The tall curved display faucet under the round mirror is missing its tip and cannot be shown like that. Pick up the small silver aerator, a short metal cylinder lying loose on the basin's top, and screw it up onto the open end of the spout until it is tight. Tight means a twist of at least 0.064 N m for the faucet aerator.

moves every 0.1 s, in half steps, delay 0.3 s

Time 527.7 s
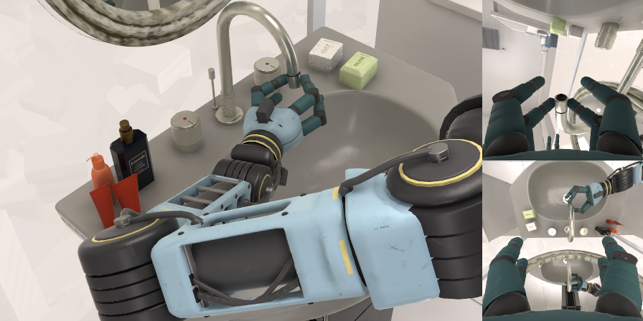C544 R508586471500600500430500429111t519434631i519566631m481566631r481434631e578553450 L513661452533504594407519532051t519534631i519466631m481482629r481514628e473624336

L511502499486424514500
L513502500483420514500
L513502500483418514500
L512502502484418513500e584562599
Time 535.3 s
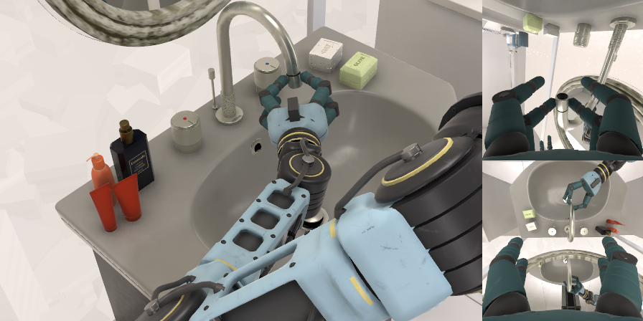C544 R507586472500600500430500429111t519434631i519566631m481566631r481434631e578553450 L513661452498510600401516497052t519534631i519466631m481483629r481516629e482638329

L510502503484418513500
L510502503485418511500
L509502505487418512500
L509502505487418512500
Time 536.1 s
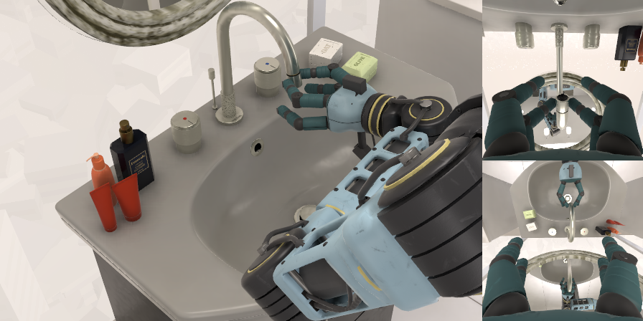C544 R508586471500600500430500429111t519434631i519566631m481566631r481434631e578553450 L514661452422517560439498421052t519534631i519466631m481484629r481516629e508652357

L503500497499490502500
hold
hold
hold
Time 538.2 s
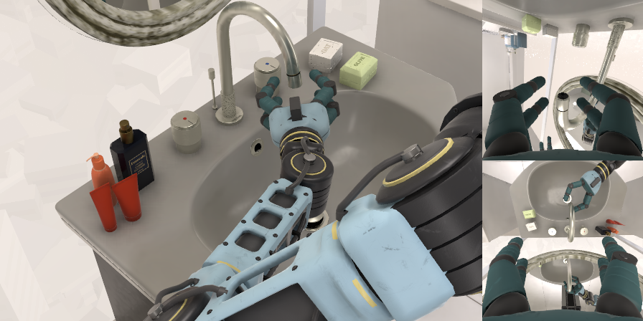C544 R508586472500600500430500429111t519434631i519566631m481566631r481434631e578553450 L514661452504510599401516503049t519533631i519467631m481469631r481531631e482639329

L484518491502546494500e611586507
L484512491506550492500
L491502495509550492500
L496496499509546492500
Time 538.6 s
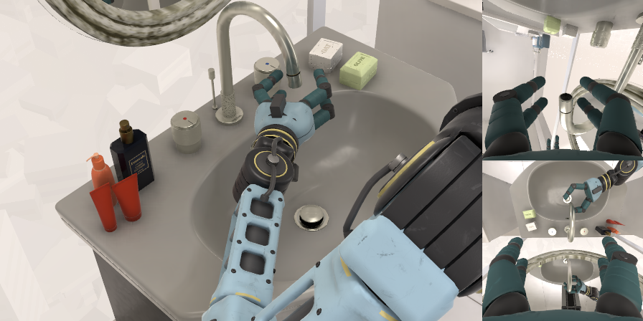C544 R508586472500600500430500429111t519434631i519566631m481566631r481434631e578553450 L514661453530507595406518529049t519533631i519467631m481468631r481532631e493649324

L497494500508534494500
L500494500505522497500
L501496498
hold
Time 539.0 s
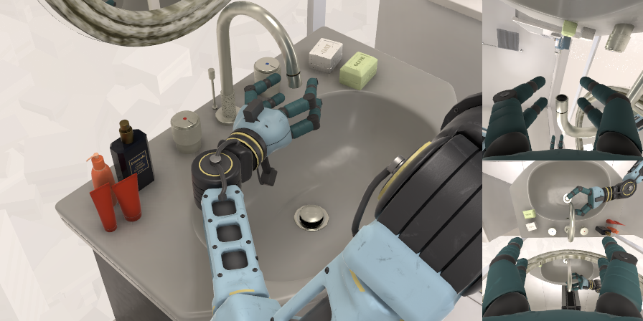C544 R508586472500600500430500429111t519434631i519566631m481566631r481434631e578553450 L513662452554501584418521553049t519533631i519467631m481468631r481532631e501655330

hold
hold
hold
Lt500502500i500499500m500507501r500492501
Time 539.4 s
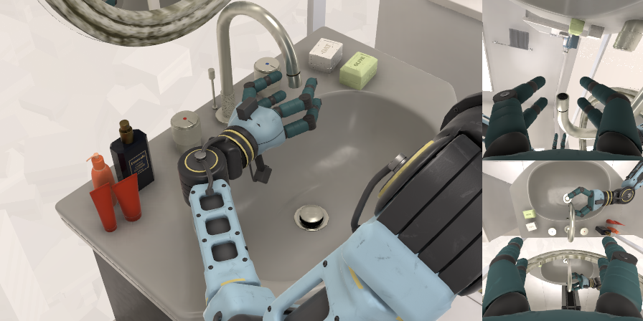C544 R508586472500600500430500429111t519434631i519566631m481566631r481434631e578553450 L513661452560499580422520559049t519533631i519467631m481468631r481532631e500654334

Lm500513498r500486498
Lt500501500m500514497r500486497
Li500499500m500514497r500486497
Lm500513496r500487496
Lm500513495r500487495
Lm500513495r500487495
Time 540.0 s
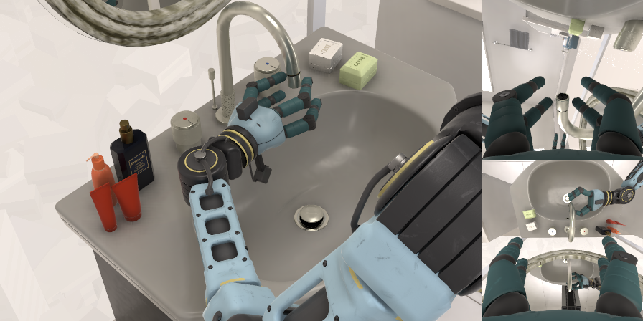C544 R508586472500600500430500429111t519434631i519566631m481566631r481434631e578553450 L513661452560499580422520559051t519534631i519467631m481478630r481521630e500654334

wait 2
Le492496501
Le476486498
Le461474496
L501498498500498500500e457470492
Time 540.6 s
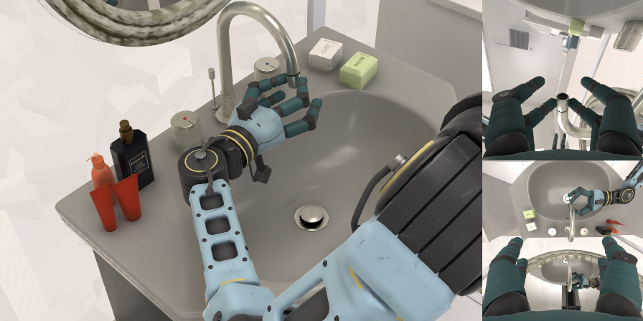C544 R508586472500600500430500429111t519434631i519566631m481566631r481434631e578553450 L513661452560499580422521558051t519534631i519466631m481484628r481516629e500654334

L504498498499488502500e470478483
L505500497495476503500
L508500496492456506500
L510500498489438509500
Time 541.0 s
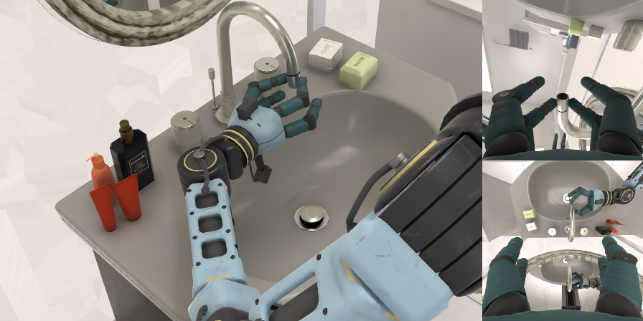C544 R508586472500600500430500429111t519434631i519566631m481566631r481434631e578553450 L513661452559499581421521558051t519534631i519466631m481484628r481516629e495651333

L513496497488426511500
L513494497490422512500e439444495
L511496499491420511500e448454527
L511498499488418511500e483488548
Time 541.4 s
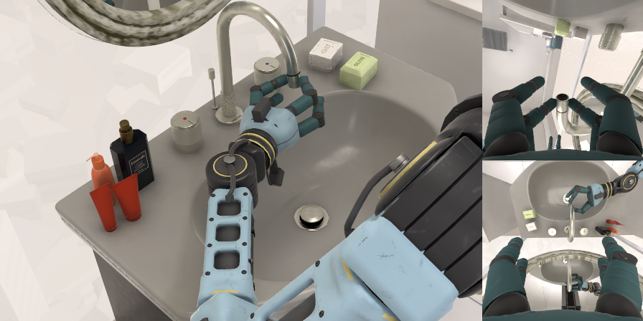C544 R508586471500600500430500429111t519434631i519566631m481566631r481434631e578553450 L513661452538505592409519536052t519534631i519466631m481484628r481516629e493649326

L511500499484418513500
L510500501484418513500
L510500503484420513500
L510500503485420511500
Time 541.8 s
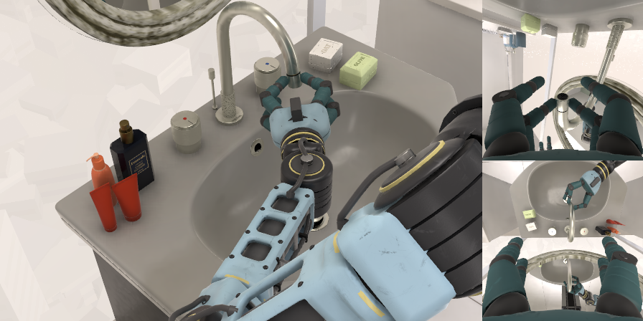C544 R508586472500600500430500429111t519434631i519566631m481566631r481434631e578553450 L513661452494510599401515493052t519534631i519466631m481484628r481516629e486643327

L509500505485418511500
L508500506485418511500
L508500506485416511500
L508500506485420511500
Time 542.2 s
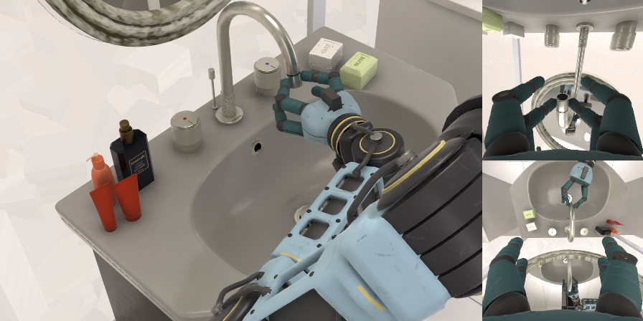C544 R508586471500600500430500429111t519434631i519566631m481566631r481434631e578553450 L514661452452516586413506451052t519534631i519466631m481484628r481516629e496651339

L506500505489432509500e596488597
L505500504492450506500e563478577
L502500501495470503500
hold
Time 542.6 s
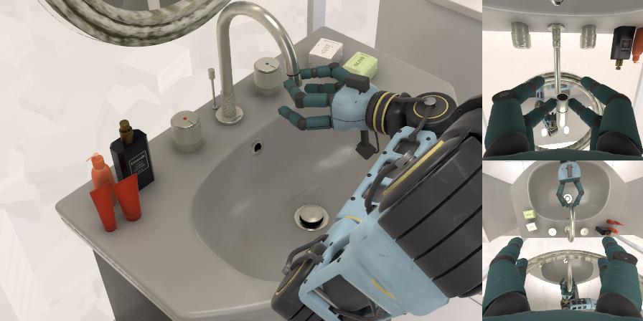C544 R508586472500600500430500429111t519434631i519566631m481566631r481434631e578553450 L514661452419517556442497418052t519534631i519466631m481484628r481516629e515657355

hold
hold
hold
Lm500509497r500491497
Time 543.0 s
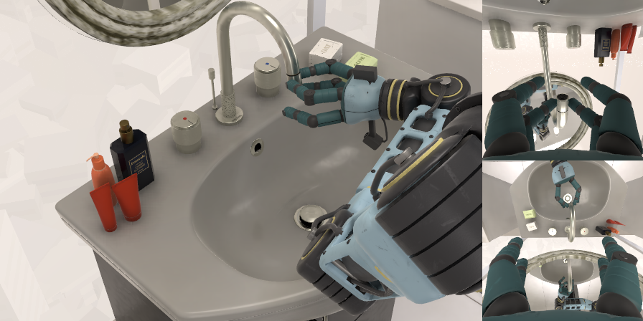C544 R508586472500600500430500429111t519434631i519566631m481566631r481434631e578553450 L515661452410516541457493410052t519534631i519466631m481484628r481516629e523654364

L498500499500502500500m500503499r500497499
L498500499503514497500t500501500i500499500m500499500r500501500
L495500496507530495500m500498500r500502500
L494500495511558491500t500498500i500501500
L491500492513582488500t500498500
L493498489514600486500e348476370
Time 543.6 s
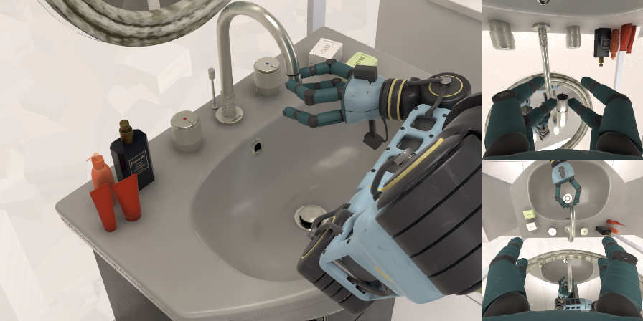C544 R508586472500600500430500429111t519434631i519566631m481566631r481434631e578553450 L515661452411516542456493410052t519534631i519466631m481483628r481517629e523654364

L493496486517608486500e341446366
L493496489519610484500i500501500e350422374
L493496489519610484500
L494498492516600484500
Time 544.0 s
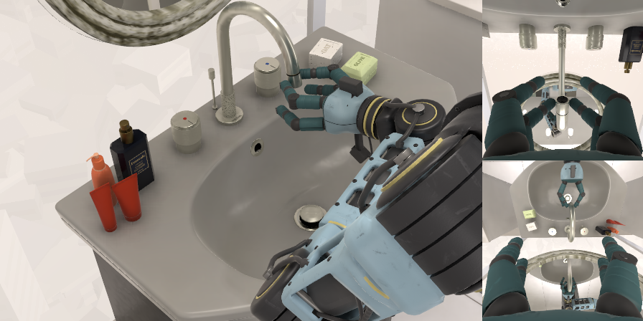C544 R508586472500600500430500429111t519434631i519566631m481566631r481434631e578553450 L514662453434518573426501432050t519533631i519467631m481482628r481518629e507655349

L494496492513590488500
L495500496510584488500
L494506498508586491500m500491501r500509501e577568471
L488516495506590490500r500509501
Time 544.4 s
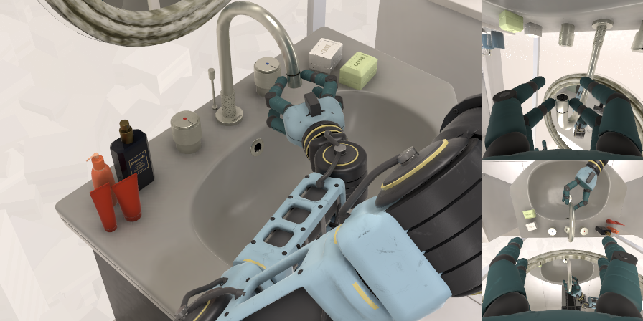C544 R508586472500600500430500429111t519434631i519566631m481566631r481434631e578553450 L513661452486511598402513485049t519533631i519467631m481481628r481518629e486644331

L486514491508580491500m500492501r500509500
L491502492512564489500m500494502r500507501
L497496495509542492500m500495502
Lm500496501r500503501
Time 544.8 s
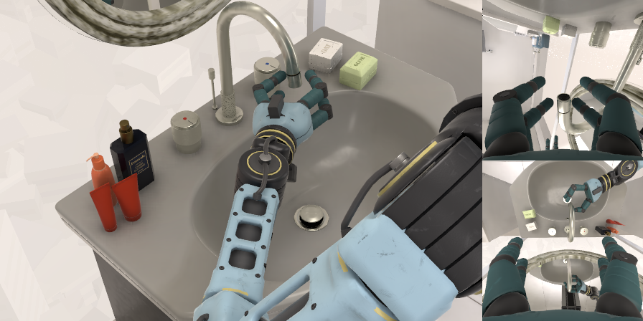C544 R508586471500600500430500429111t519434631i519566631m481566631r481434631e578553450 L513661453533506594407518531049t519533631i519467631m481476629r481524630e493649325

Lm500497501
Lm500498500
Lr500501500
hold
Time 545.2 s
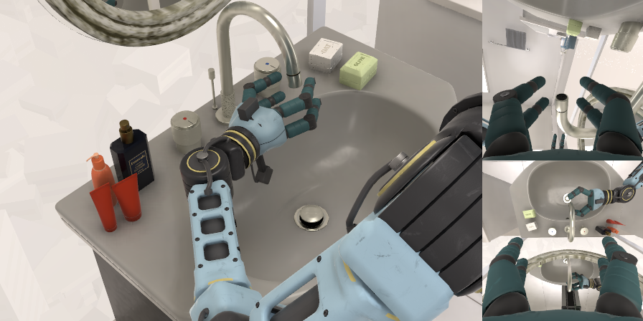C544 R507586472500600500430500429111t519434631i519566631m481566631r481434631e578553450 L512661452558500581421521557049t519533631i519467631m481470631r481531631e496651332

hold
hold
Lt500502500i500499500m500509500r500491500
hold
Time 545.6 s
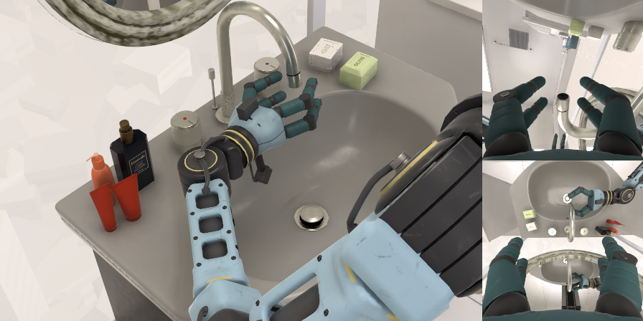C544 R508586472500600500430500429111t519434631i519566631m481566631r481434631e578553450 L513661452559500581421521558049t519533631i519467631m481468631r481532631e495651333

Lm500514497r500486497
Li500499500m500514497r500486497
Lm500513496r500487496
Lm500513495r500487495
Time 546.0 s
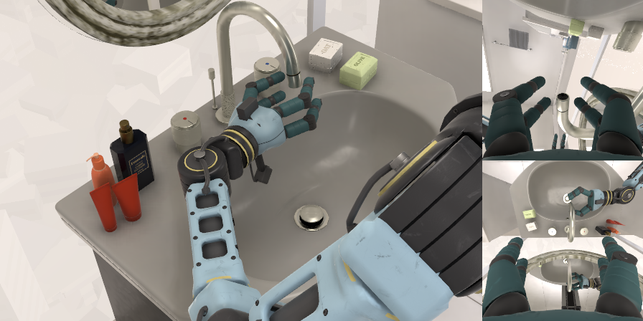C544 R508586472500600500430500429111t519434631i519566631m481566631r481434631e578553450 L513661452559500581421521558051t519534631i519467631m481475631r481525631e495651333

Lm500513495r500487495
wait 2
L503498497499490502500
L504498498497478503500
L507500498494456508500
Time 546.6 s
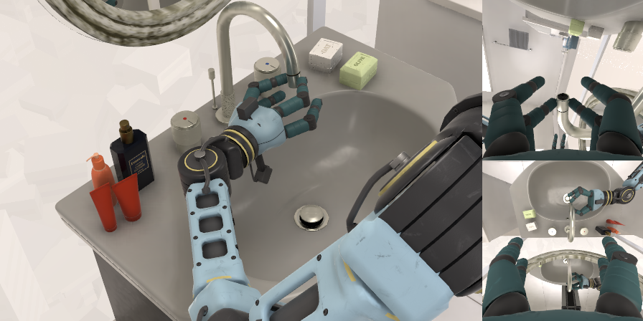C544 R508586472500600500430500429111t519434631i519566631m481566631r481434631e578553450 L513661452559500581421521558052t519534631i519466631m481485628r481516629e495651333

L508500496489440509500
L514496499491430511500
L514492499492428509500e410418498
L511494499492426509500e412418533
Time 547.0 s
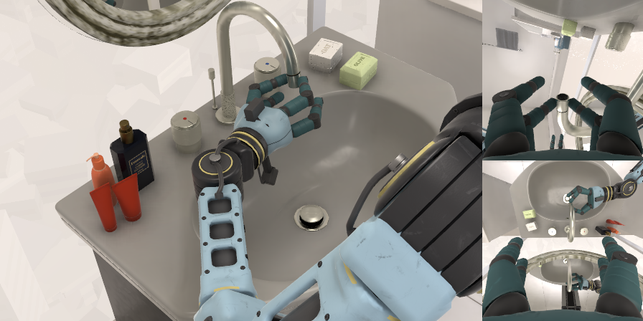C544 R508586472500600500430500429111t519434631i519566631m481566631r481434631e578553450 L513661452551502586416520550052t519534631i519466631m481484628r481516628e496652329

L507498498488424511500m500510497r500486495e448448556
L507504498484420513500m500509497
L510504498483420514500m500511496
L510504501483420514500
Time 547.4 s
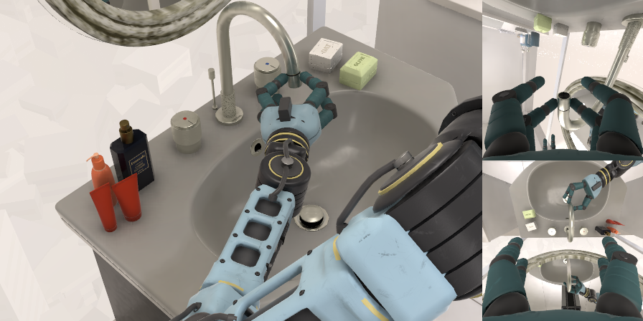C544 R507586471500600500430500429111t519434631i519566631m481566631r481434631e578553450 L514660452510507599402517508052t519534631i519466631m481486628r481518629e486643325

L510504501483420511500e585560595
L509504502483418511500e601556603
L509504505485416511500
L509504505485416511500
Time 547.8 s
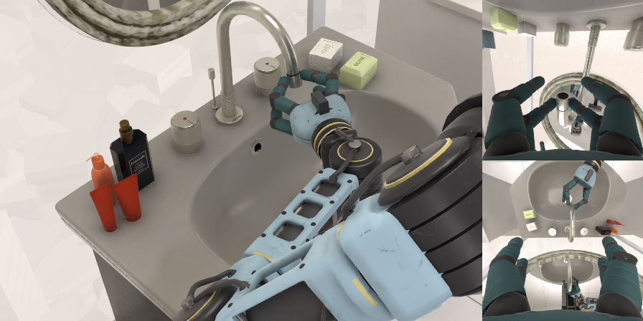C544 R508586471500600500430500429111t519434631i519566631m481566631r481434631e578553450 L514660452466514593407509465052t519534631i519466631m481484629r481516629e489645336

L508504506485418511500
L506504505487428510500
L506504502489442507500
L504504501492462504500
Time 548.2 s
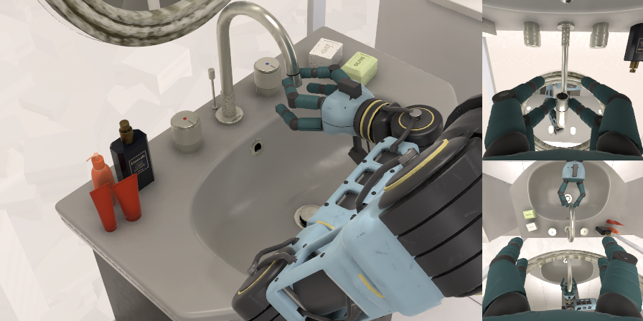C544 R508586471500600500430500429111t519434631i519566631m481566631r481434631e578553450 L514660452429516568431500428052t519535631i519466631m481484629r481515629e505653352

hold
hold
hold
hold
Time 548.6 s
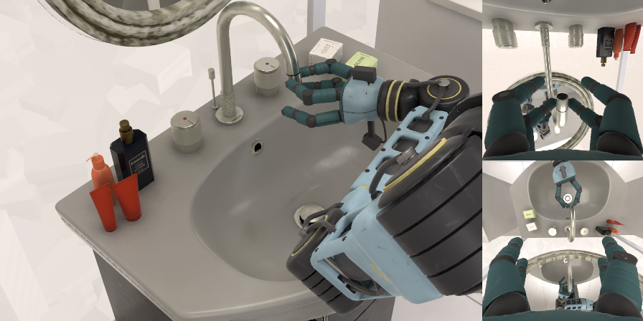C544 R508586472500600500430500429111t519434631i519566631m481566631r481434631e578553450 L515661452411516543456494411052t519534631i519466631m481484629r481516629e520653364

Lm500511496r500489496
L498502499500502500500m500505498r500495498
L497502497501514498500m500499500r500501500
L495502496504530495500t500502500i500498500m500498500r500502500
L494502495509558492500t500499500i500501500e408506426
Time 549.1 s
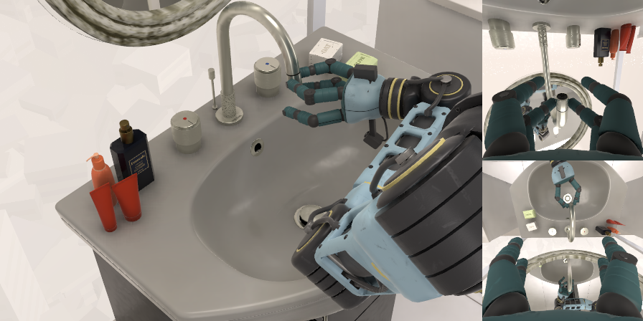C544 R508586472500600500430500429111t519434631i519566631m481566631r481434631e578553450 L515661452410516541458493410052t519534631i519466631m481484629r481516629e522653366

L491500492513582488500t500498500e372494395
L491498489516600484500i500502500e347472371
L493498486516608484500e345444364
L495496488519610484500t500499500e357422369
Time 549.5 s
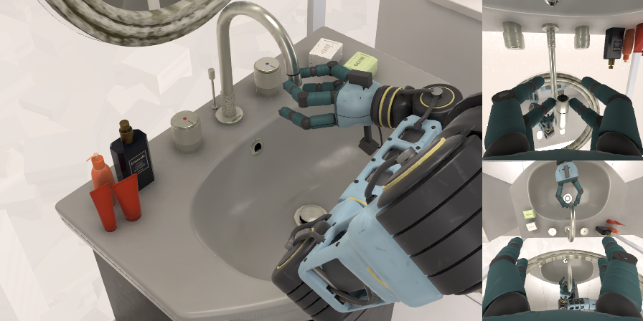C544 R508586472500600500430500429111t519434631i519566631m481566631r481434631e578553450 L514661452420517558441497419053t519535631i519466631m481482629r481518629e516654360

L495498488519608484500
L495498491514594486500
L494500492509580489500
L495500496508566491500
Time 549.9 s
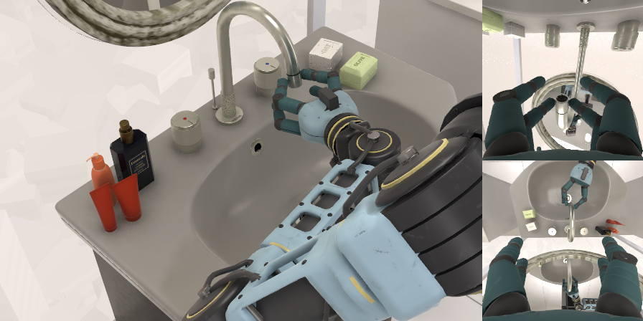C544 R508586472500600500430500429111t519434631i519566631m481566631r481434631e578553450 L513661452465515593407509464049t519533631i519467631m481481629r481518629e493648341

L500498500506562492500
L497506500505560494500e601592464
L490514497504562495500
L488516493506562492500
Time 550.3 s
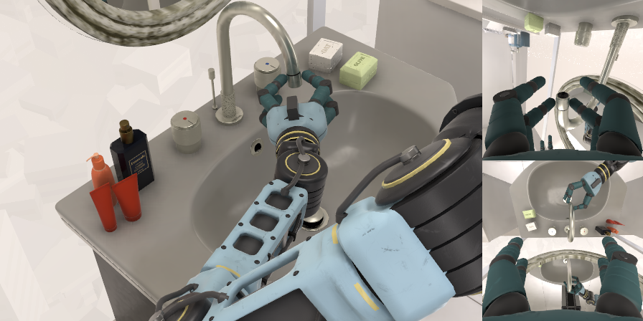C544 R508586472500600500430500429111t519434631i519566631m481566631r481434631e578553450 L513660452509508599402517507049t519532631i519467631m481481629r481518629e483639328

L489506491511558491500m500499500r500499500
L493498496511552491500m500489501r500511501
L496494499508538494500m500488502r500512502
Lm500489502r500511502
